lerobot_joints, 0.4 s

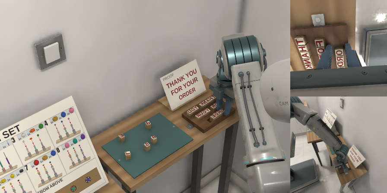R joints 33 56 -12 77 13 49 42, 533 -397 26, -1 0 -100, -100 2 1, 27. Torso joints 526. Base. Camera -171 533 1056, 59 -48 -64, -65 -76 -3
{"j1.pos": 32.6, "j2.pos": 56.1, "j3.pos": -12.4, "j4.pos": 76.5, "j5.pos": 13.4, "j6.pos": 49.3, "j7.pos": 42.5, "grip.pos": 24, "t1.pos": 525.6, "forward.pos": 0.0, "left.pos": 0.0, "turn_left.pos": 0.0}

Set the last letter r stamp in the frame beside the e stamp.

{"j1.pos": 30.8, "j2.pos": 52.8, "j3.pos": -13.1, "j4.pos": 78.6, "j5.pos": 13.2, "j6.pos": 50.7, "j7.pos": 44.1, "grip.pos": 24, "t1.pos": 525.6, "forward.pos": 0.0, "left.pos": 0.0, "turn_left.pos": 0.0}
